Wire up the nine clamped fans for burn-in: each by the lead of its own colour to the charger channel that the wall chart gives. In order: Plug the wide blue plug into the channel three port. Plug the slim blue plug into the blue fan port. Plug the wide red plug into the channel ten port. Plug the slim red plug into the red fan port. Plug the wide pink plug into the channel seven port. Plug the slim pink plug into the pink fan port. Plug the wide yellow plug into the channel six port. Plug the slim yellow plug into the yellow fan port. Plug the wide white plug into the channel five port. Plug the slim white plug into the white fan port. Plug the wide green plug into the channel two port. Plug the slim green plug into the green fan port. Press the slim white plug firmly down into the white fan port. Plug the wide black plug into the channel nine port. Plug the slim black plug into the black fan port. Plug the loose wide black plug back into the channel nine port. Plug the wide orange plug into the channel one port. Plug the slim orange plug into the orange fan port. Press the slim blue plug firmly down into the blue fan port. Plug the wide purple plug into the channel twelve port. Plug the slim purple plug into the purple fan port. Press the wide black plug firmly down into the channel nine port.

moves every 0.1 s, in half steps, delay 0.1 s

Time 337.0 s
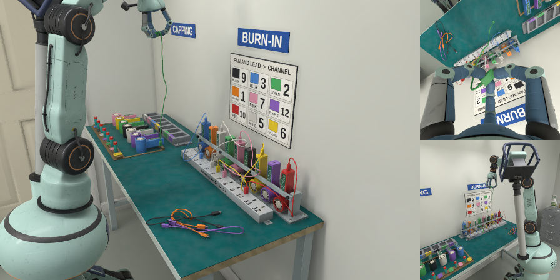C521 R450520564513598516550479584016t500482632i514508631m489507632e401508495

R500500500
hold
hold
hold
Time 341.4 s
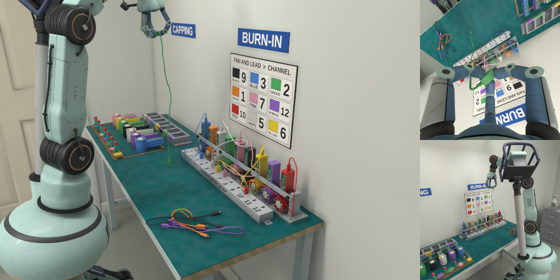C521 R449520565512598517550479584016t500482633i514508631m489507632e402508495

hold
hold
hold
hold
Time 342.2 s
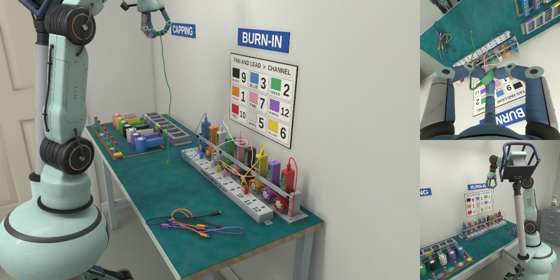C521 R449520565512598517550479584016t500482633i514508631m489507632e402508495

hold
hold
hold
hold
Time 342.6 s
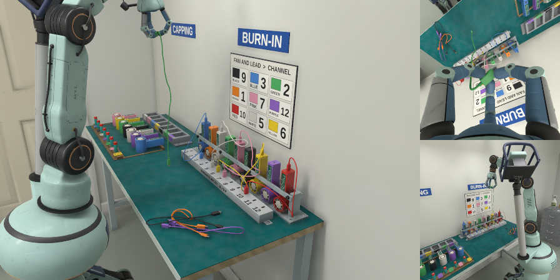C521 R449520565512598517550479584016t500482633i514508631m489507632e402508495

hold
hold
hold
R509512489
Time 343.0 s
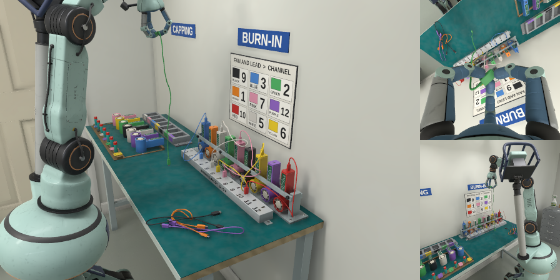C521 R449520565512598517550479584016t500482633i514508631m489507632e402508495

R518530481499500501500
R528550474497500503500
R532570473497500503500
R532592484494500503500
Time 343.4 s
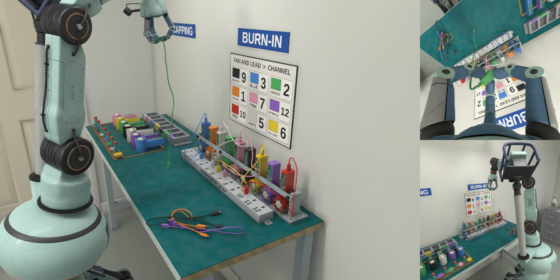C521 R453527562511598516550481585016t500482633i514508631m489507632e399507492

R527604500491500505500
R522606518491500505500t500505497i495496496m506496496
R516610529491500505500
R511608533491500505500
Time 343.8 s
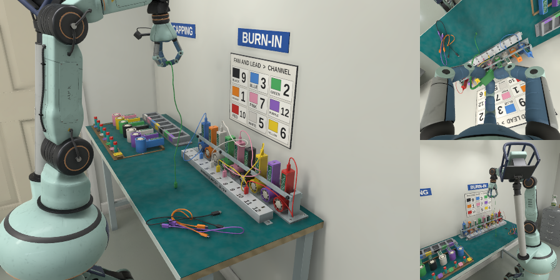C521 R459548561507599511550487585016t500482632i514508631m489507632e398507492

R511608533491500505500
R513608535491500505500
R513608535494500505500
R513608532496500504500
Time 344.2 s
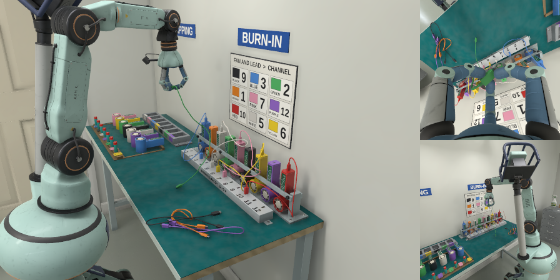C521 R461570567503600504551495586016t500482632i515508631m489507632e405509499

R510608532494500503500
R494608538494500497500
R480612546492502491500
R471614545489502485500
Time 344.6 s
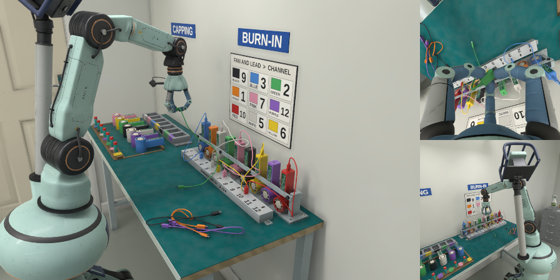C521 R463597576501600499551501586016t500482632i515508631m489507632e412512509

R471616548488502484500
R479612552488504484500
R492608559487504482500
R517596571485504481500
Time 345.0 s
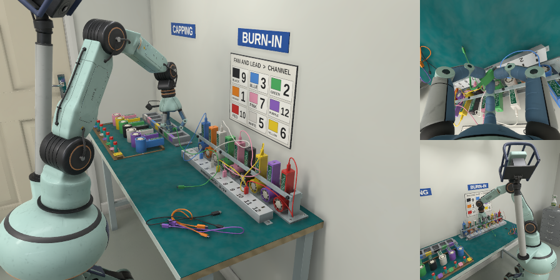C521 R458621586512599489553504585016t500482632i515508631m489507632e417519525

R546578580488502481500
R569562581491502484500
R580552578492502486500
R571554562495502491500
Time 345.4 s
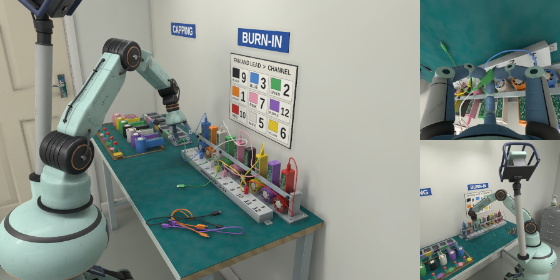C521 R465638600522595479555505583016t500482632i515508631m489507632e423537547

R553558543499500496500
R536552524
R521540511t500506497i494497497m507495495
R508520503
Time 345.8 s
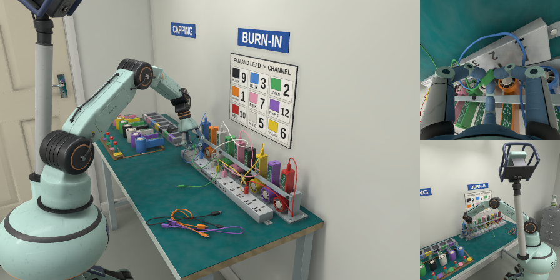C521 R479652612526593475557506582016t500482632i515508631m489507632e429554558

R504506502
hold
R500500500t500504498i496498498m505496497
R500500500
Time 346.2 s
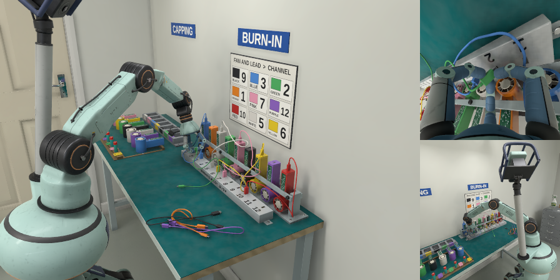C521 R480654613527593476557505582016t500483632i514508631m489508632e430556558

R506504500497500497500
R511508500
R511510500497500497500
R509508498497500500500
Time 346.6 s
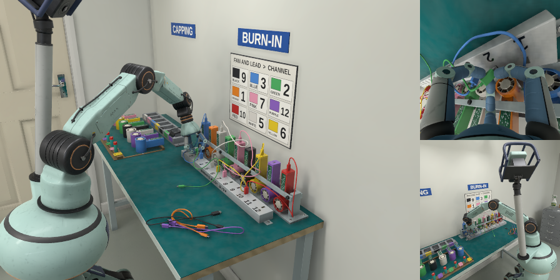C521 R481656613528592474557506582016t500483632i515508632m489508632e431558559

R500506497498498504500
R497504497497498508500
R497502500494500511500
R498502507492500515500t500505497m506495496
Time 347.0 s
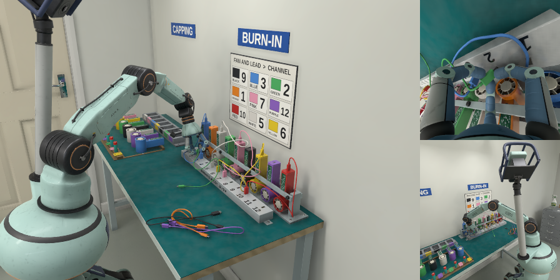C521 R482656612526593473556509583016t500483632i514509632m489508632e431560560

R498500510495500515500i496497497m507495496
R498498510497500514500t500506497i496497497m507495495
R498496510498500510500t500504498i498498498m505496497
R497496511500500508500
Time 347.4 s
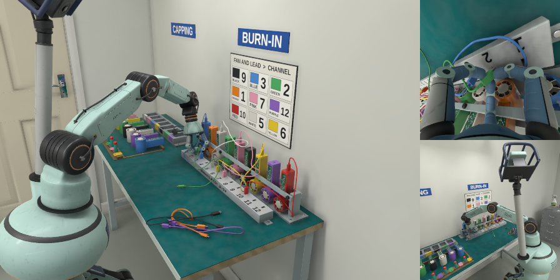C521 R481656614516594469555518582015t500483632i514508631m489508632e434566562

R497496511
R497498508503500503500
R497500506
hold
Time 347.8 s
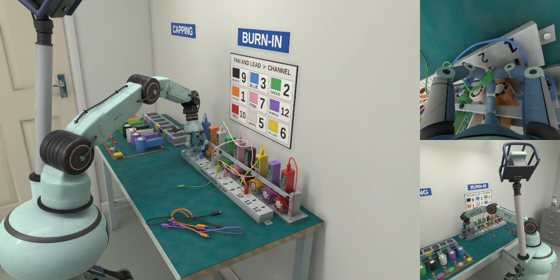C521 R480655616512595470554519582015t500483632i514508632m489508632e434569562

hold
hold
R500496500
R499492499
R496494490500500497500
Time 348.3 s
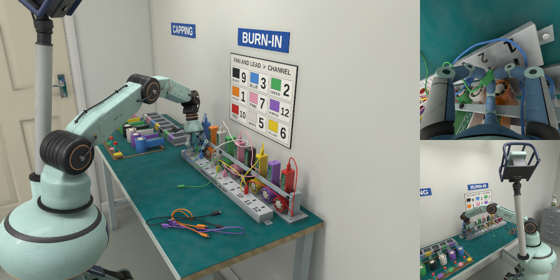C521 R480655616512595470554519582015t500483632i514508632m489508632e434568562

R494498481497500494500
R491498476497502494500
R492500477497502494500
R496506484
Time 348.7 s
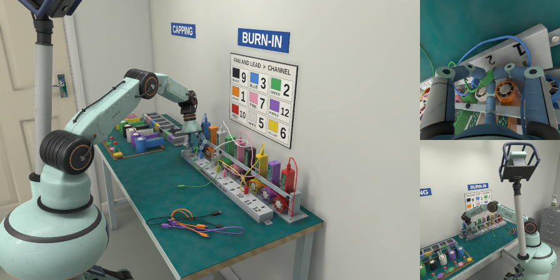C521 R479654612515594469555518581015t500483632i514508632m489508632e433563561

R502510496
R508506503
R512504508
R517502509
